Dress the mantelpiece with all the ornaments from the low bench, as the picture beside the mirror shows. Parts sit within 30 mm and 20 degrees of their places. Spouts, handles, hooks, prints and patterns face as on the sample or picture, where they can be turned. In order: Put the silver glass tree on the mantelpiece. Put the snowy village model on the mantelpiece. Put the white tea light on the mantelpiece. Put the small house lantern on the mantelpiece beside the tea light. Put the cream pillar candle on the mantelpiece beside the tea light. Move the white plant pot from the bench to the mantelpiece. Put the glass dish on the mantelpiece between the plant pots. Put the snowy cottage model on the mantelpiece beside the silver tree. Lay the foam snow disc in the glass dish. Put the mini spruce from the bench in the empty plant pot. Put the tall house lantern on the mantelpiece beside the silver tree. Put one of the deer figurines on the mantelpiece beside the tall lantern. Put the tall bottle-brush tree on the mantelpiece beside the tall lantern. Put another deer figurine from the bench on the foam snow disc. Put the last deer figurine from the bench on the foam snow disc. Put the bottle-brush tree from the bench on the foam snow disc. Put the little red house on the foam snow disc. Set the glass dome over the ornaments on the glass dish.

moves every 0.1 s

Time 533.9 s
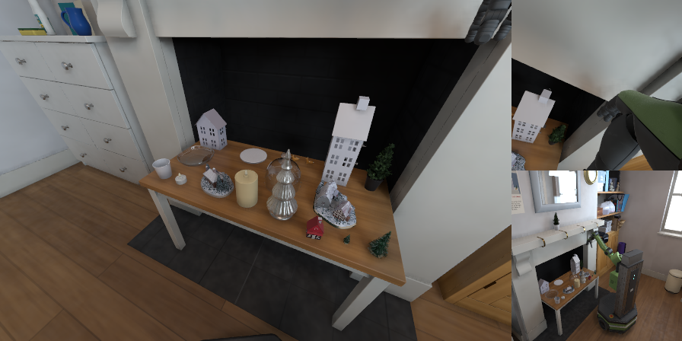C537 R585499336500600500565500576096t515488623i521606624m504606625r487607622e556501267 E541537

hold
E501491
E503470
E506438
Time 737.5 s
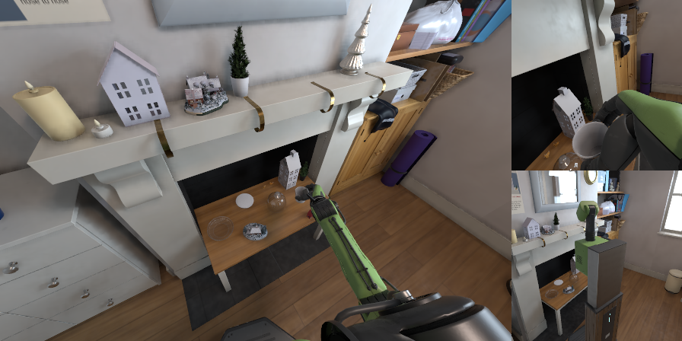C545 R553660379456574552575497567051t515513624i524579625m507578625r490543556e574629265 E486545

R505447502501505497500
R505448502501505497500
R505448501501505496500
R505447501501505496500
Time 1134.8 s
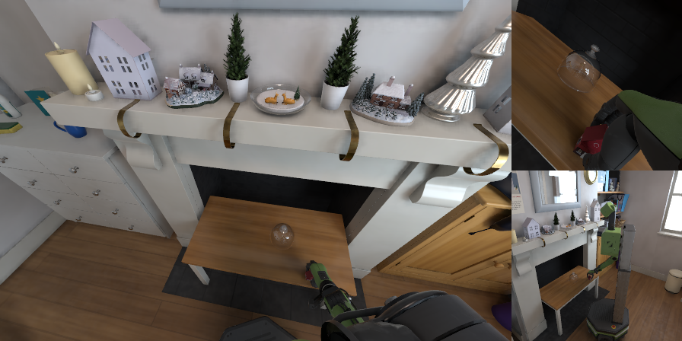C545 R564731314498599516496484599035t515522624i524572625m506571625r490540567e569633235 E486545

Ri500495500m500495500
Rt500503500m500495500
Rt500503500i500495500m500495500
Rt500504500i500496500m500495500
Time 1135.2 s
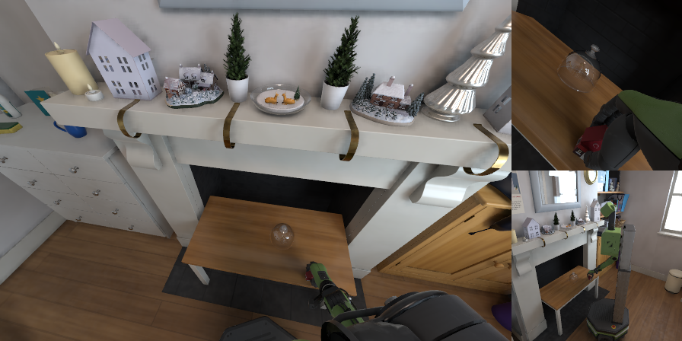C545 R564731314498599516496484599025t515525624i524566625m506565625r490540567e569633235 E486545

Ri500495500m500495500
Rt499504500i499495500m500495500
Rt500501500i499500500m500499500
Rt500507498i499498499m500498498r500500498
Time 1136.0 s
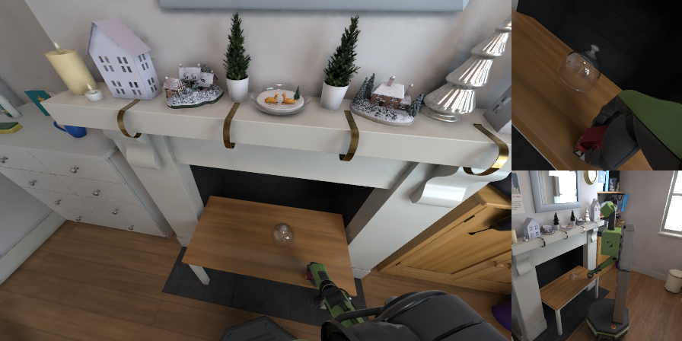C545 R564731314498599516496484599020t515528624i523563625m507562625r490540562e569633235 E486545

Rr500500497
Rr500500497
hold
Rr500501497
R500497499
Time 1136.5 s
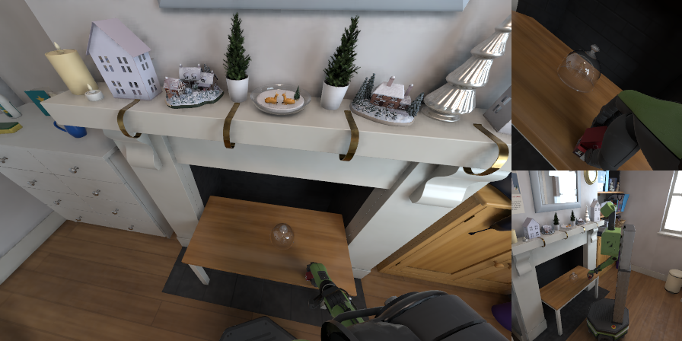C545 R564731314498599516496484599020t515528624i523563625m506562625r490540559e569633235 E486545

R501494499
R501492499i500494499r500501499
R500490500
R499487500500499500500
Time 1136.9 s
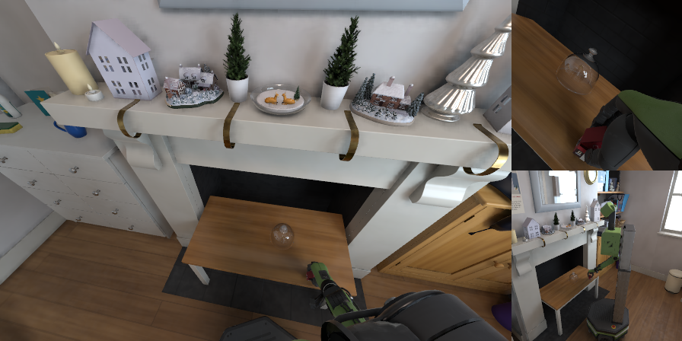C545 R564728314497599516496484599020t515528624i524563625m506562625r490542557e571631232 E486545

R500486500i499494498r500501499
R500490500
hold
hold
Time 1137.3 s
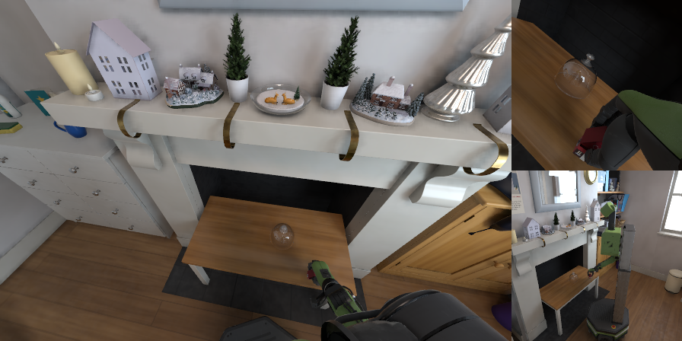C545 R564724313497599516495484599020t515528624i524563625m506562625r490543556e573630229 E486545

hold
R500498500
R500493500e500493500
R500485500e499485501
R499478500e500479500
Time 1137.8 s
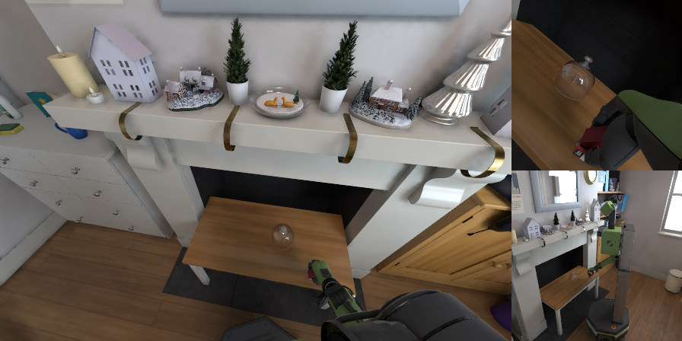C545 R564724313497599516495484599020t515528624i524563625m506562625r490543556e573630229 E486545

R499473500e503477497
R500475500e503478497
R500480499t500513496e501480499
R500482499e499481500
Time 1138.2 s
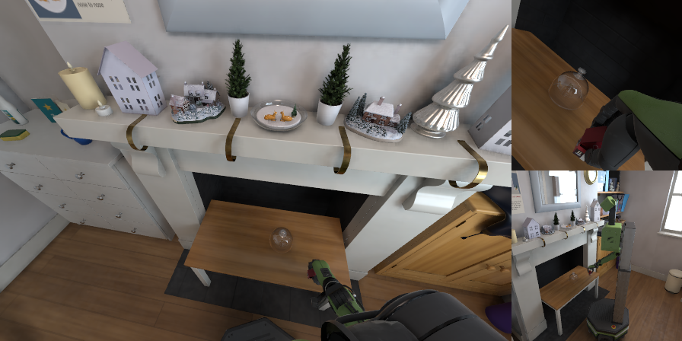C545 R564722314497599516495484599020t515528624i524563625m506562625r490543556e574629229 E486545

R500481500e499480501
R500479500e500479500
R500480500e500480500
R500483500e498481502
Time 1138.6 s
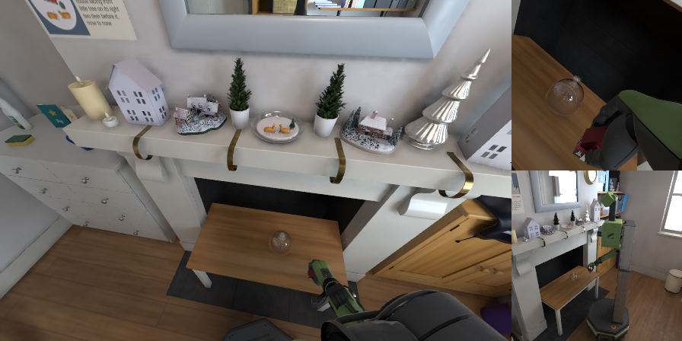C545 R564722313497599516495484599020t515528624i524563625m506562625r490543556e574629229 E486545

R500490500e496486504
hold
hold
hold
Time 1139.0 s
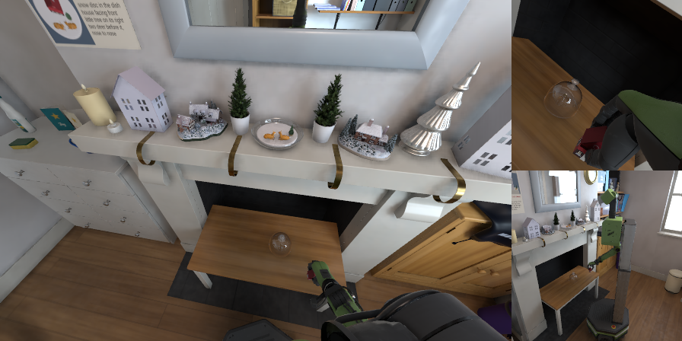C545 R564724313497599516495484599020t515528624i524563625m506562625r490543556e573630230 E486545

hold
hold
B500500499
B500500494
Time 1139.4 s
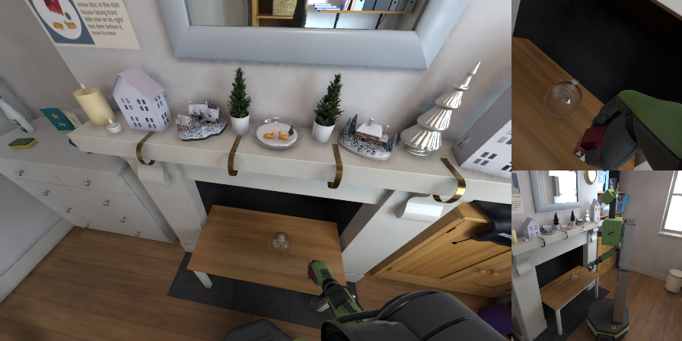C545 R564724313497599516495484599020t515528624i524563625m506562625r490543556e573630230 E486545

B500500487
B500500479
B500500472
B500500465
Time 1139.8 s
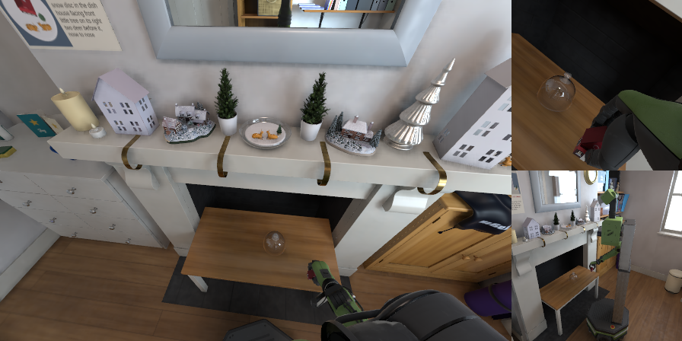C545 R564724313497599516495484599019t515528624i524563625m506562625r490543556e573630230 E486545

B500500459
B500500453
B499500448
B499500442
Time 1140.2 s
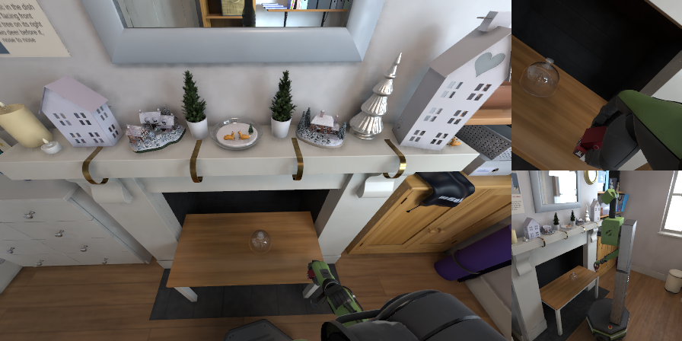C545 R564724313497599516495484599019t515528624i524563625m506562625r490543556e573630231 E486545

B500500437
R501500499 B500500432
R501500500 B500500429
B499500425
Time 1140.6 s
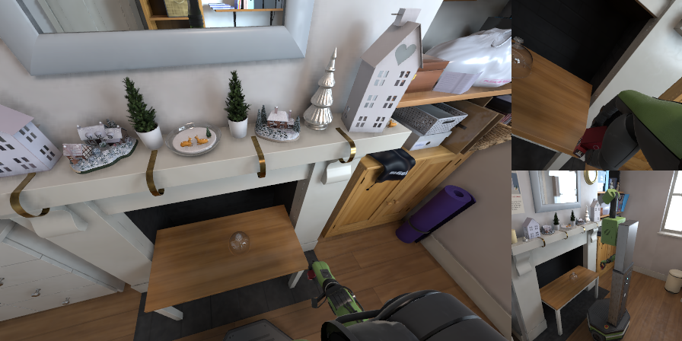C545 R564724313497599516495484599019t515528624i524563625m506562625r490543556e573630231 E486545

B499500423
B499500420
B500500418
B500500417
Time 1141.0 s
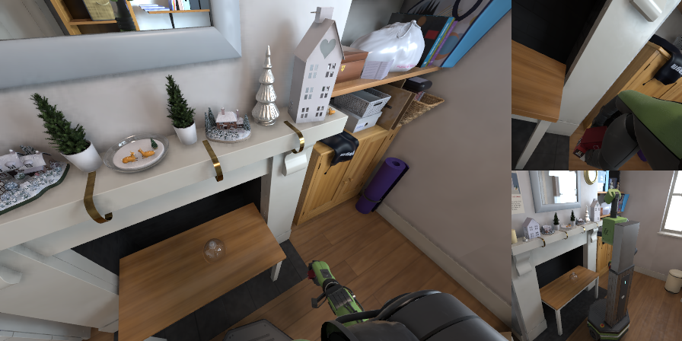C545 R564724313497599516495484599019t515528624i524563625m506562625r490543556e573630232 E486545

B500500417
B499500417
B499500418
B499500419
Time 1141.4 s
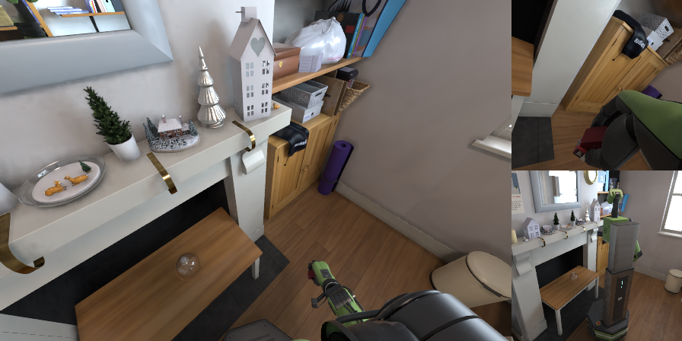C545 R564724313497599516495484599019t515528624i524563625m506562625r490543556e573630232 E486545

B500500421
B500500424
B500500427
B499499431
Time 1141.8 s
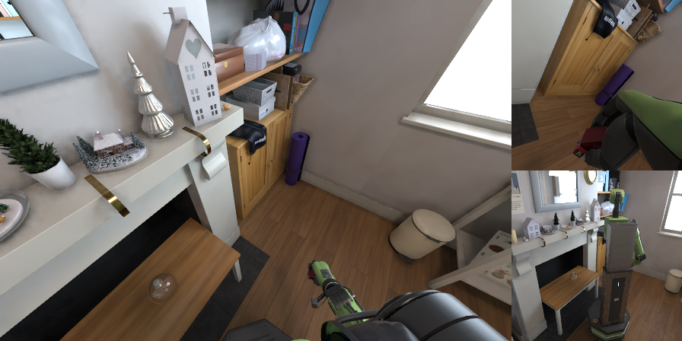C545 R564724313497599516495484599019t515528624i524563625m506562625r490543556e573630231 E486545

B499499435
B499499440
B500499446
B500499451
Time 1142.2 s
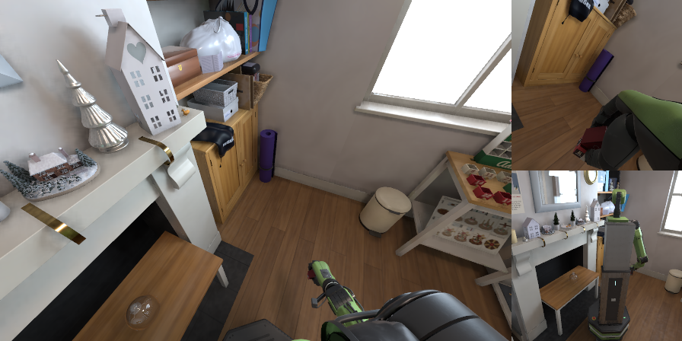C545 R564724313497599516495484599019t515528624i524563625m506562625r490543556e573630231 E486545

B500499458
B499499464
R499500500 B499499471
B500499477
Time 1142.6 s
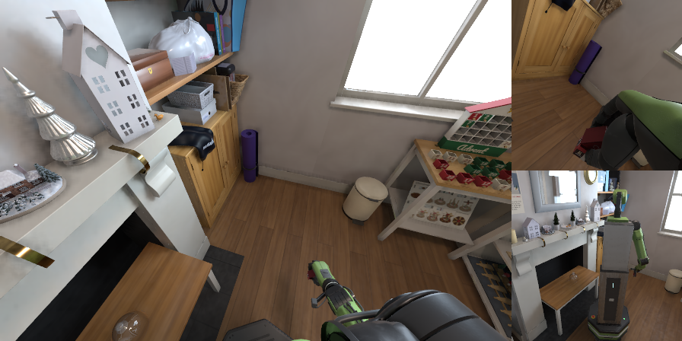C545 R564724313497599516495484599019t515528624i524563625m506562625r490543556e573630230 E486545

B500499484
R499500501 B500499492
B498499498
B491499500
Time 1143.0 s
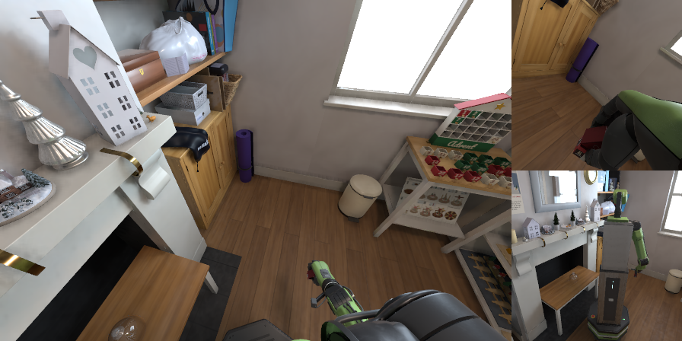C545 R564724313497599516495484599019t515528624i524563625m506562625r490543556e573630229 E486545

R500499500 B480499499
B470500495
B460500490
B452500491
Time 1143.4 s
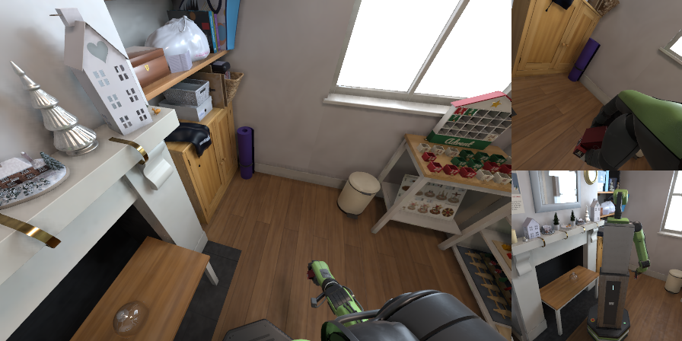C545 R564724313497599516495484599019t515528624i524563625m506562625r490543556e572630232 E486545

B445501491
B440501491
B436501492
B434502494
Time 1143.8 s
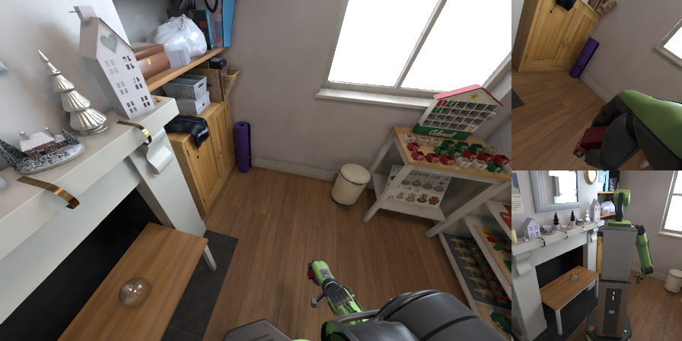C545 R564724313497599516495484599019t515528624i524563625m506562625r490543556e572630233 E486545

B433502494
B435502496
B438502498
B443502499
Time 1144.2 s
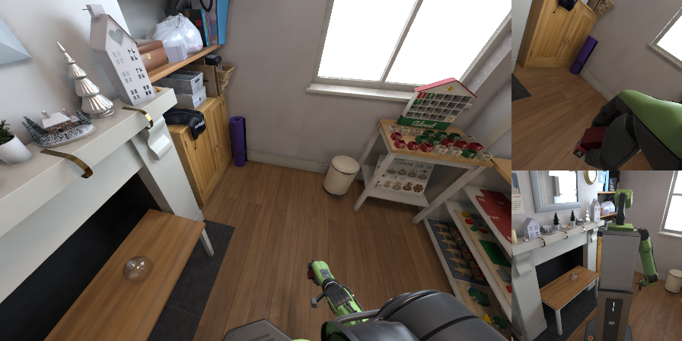C545 R564724314497599516495484599019t515528624i524563625m506562625r490543556e572630233 E486545

B450502501
B458501502
B467501503
B477501502
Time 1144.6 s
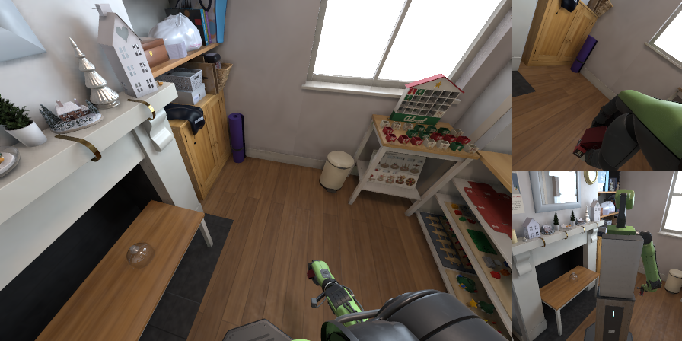C545 R564724314497599516495484599019t515528624i524563625m506562625r490543556e573630232 E486545

B487501501
B496501503
B500501508
B501501516
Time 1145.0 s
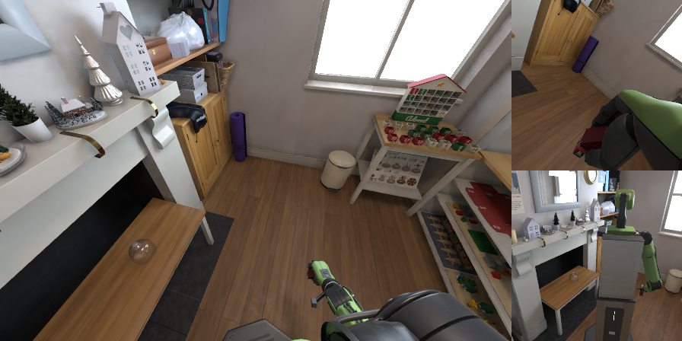C545 R564724313497599516495484599019t515528624i524563625m506562625r490543556e573630229 E486545

B500501525
B500501534
R499500500t502513497 B500501542
B500501549
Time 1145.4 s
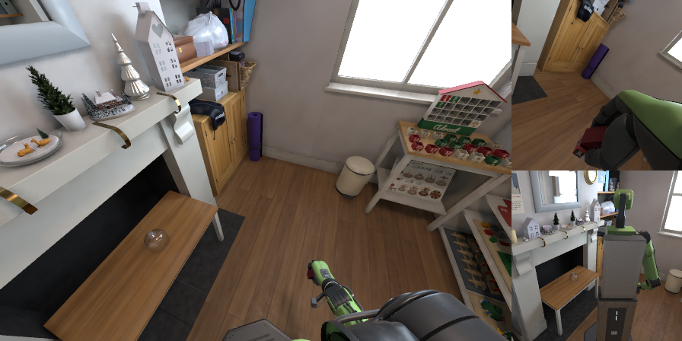C545 R563724314497599516495484599020t515528624i524563625m506562625r490543556e573630228 E486545

B500501555
B500501562
B500501568
B499501572
